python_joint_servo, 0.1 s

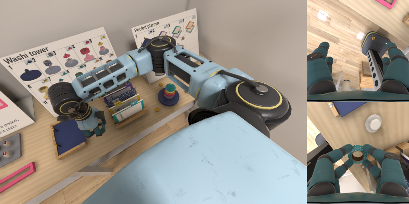R joints 80 15 -91 102 -101 88 -60, 380 27 77, 0 0 -100, 84 -54 0, 19, tips 19 -18 130, 19 17 130, -19 17 130, -19 -18 131. L joints 111 111 -84 130 -79 115 -49, 267 433 248, -1 0 -100, 34 -94 -1, 112, tips 19 66 131, 19 -66 131, -19 -66 131, -19 66 131. Torso joints 671. Base. Head -40 59. Camera 105 -42 556, 40 -34 -85, -64 -77 0
right.servo_j([1.393, 0.255, -1.588, 1.784, -1.758, 1.540, -1.044])
right.gripper.move(0.019)
right.move_thumb(0.019, -0.018, 0.130)
right.move_index(0.019, 0.017, 0.130)
right.move_middle(-0.019, 0.017, 0.130)
right.move_ring(-0.019, -0.018, 0.131)
left.servo_j([1.943, 1.940, -1.458, 2.266, -1.372, 2.014, -0.860])
left.gripper.move(0.112)
left.move_thumb(0.019, 0.066, 0.131)
left.move_index(0.019, -0.066, 0.131)
left.move_middle(-0.019, -0.066, 0.131)
left.move_ring(-0.019, 0.066, 0.131)
torso.move(0.671)
base.move(0.000, 0.000, 0.000)
head.move(-0.698, 1.024)

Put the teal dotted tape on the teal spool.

right.servo_j([1.482, 0.279, -1.489, 1.830, -1.643, 1.643, -1.006])
right.gripper.move(0.003)
right.move_thumb(0.018, -0.010, 0.127)
right.move_index(0.019, 0.005, 0.126)
right.move_middle(-0.019, 0.003, 0.125)
right.move_ring(-0.019, -0.003, 0.125)
